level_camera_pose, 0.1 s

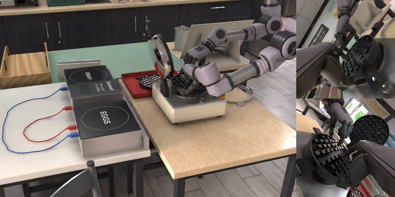R 197 603 1449, -36 93 -10, -67 -32 -67, 45, tips 14 3 124, 24 82 126, 5 43 75, -11 40 66, -27 37 60. L 169 603 1331, -33 85 41, 4 44 -90, 34, tips 13 -10 124, 23 -74 126, 5 -44 74, -11 -40 66, -27 -37 59. Base. Camera 747, 0 45 89, 100 0 0
R549651612464593490433468433045t500500500i500500500m500500500r500500500l500500500 L542651583467585541504544410034t500500500i500500500m500500500r500500500l500500500 B500500500

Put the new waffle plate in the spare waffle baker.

R548652611464593489432466435030t512539494r500499500l500500501 L543653585468585542504546411019t510463492i500500499r500500501
